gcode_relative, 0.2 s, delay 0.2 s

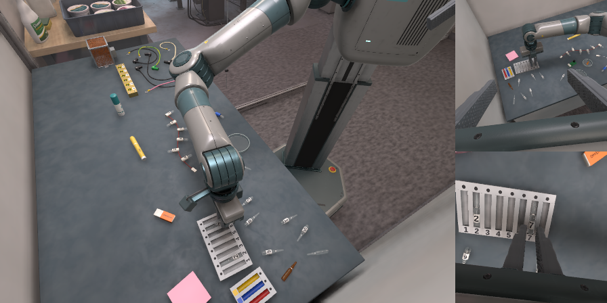R 604 -422 32, 0 1 -100, -84 -54 0, 17. L 462 -69 498, 29 -71 -64, -92 -39 1, 128. Camera 852 -386 652, -62 -7 -78, -14 99 2

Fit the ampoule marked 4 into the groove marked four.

T1 G91 G1 X-37.5 Y2.9 Z7.0 A-0.1 B-0.1 C-8.6 S24.7
